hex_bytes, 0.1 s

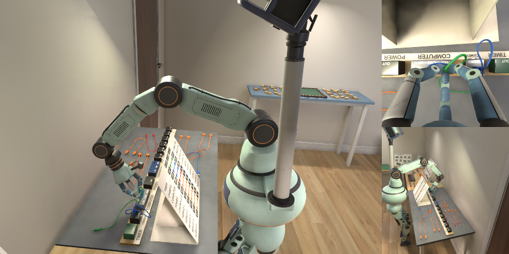R -195 761 984, 51 86 -4, -52 27 -81, 7, tips 0 -13 147, 10 8 147, -8 4 145. Base. Camera 843, 2 41 91, 100 -4 0

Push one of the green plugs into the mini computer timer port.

800800800800800800FFF800800800800800800800800800800800800
